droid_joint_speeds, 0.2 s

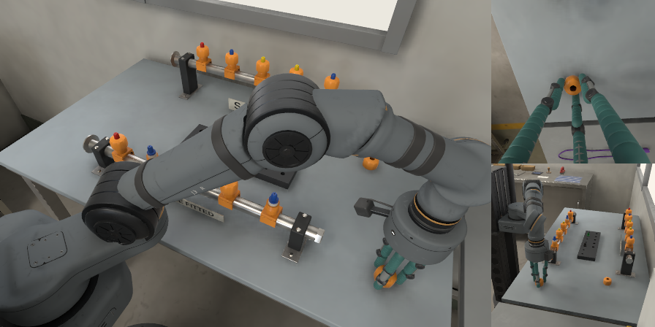R joints 32 36 46 67 -22 79 -40, 362 -512 21, 1 0 -100, 79 62 1, 36. Torso joints 675. Base. Camera -3 -379 600, 64 30 -71, 43 -90 1

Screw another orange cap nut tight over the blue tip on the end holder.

[0.12, -0.15, -0.14, -0.12, -0.12, 0.33, -0.09, 0.74, 0.000, 0.000, 0.000, 0.00]
